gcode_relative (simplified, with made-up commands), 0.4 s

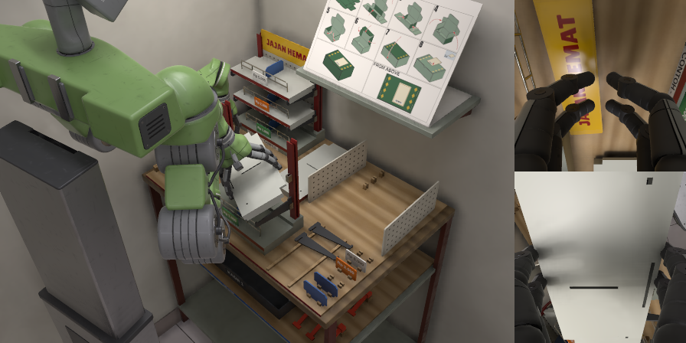R 359 -117 1099, 32 -24 -92, -74 54 -40, 126, tips 19 -74 146, 18 71 147, -18 71 146, -18 -74 146. L 627 202 933, 2 -1 -100, 98 -20 2, 12, tips 19 14 147, 18 -14 147, -18 -14 146, -18 15 147. Base. Camera -510 -842 2062, 60 48 -64, 59 -81 -6

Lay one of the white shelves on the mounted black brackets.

T1 G91 G1 X27.3 Y43.2 Z-55.8 A9.3 B15.6 C18.4 S114.3
T1 M100 (thumb) 0.0 1.3 0.5
T1 M100 (middle) 0.0 1.2 0.9
T1 M100 (ring) 0.0 1.3 0.1
